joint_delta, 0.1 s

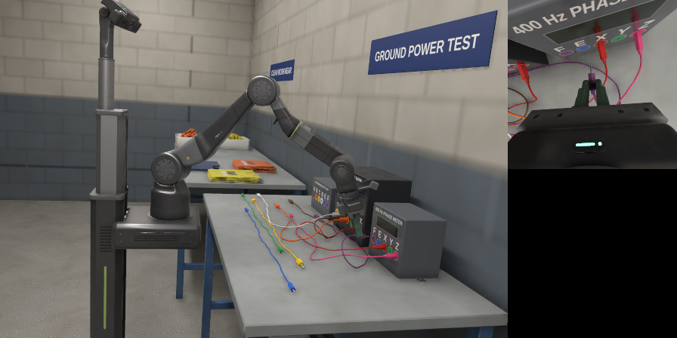R joints 20 54 66 9 41 -17, 680 -273 944, 34 -2 -94, -14 -99 -3, 12. Torso joints 512. Base. Camera 84 -1546 1370, 18 97 -17, 98 -17 7

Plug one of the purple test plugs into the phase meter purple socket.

R474509500509493447495 B500500500
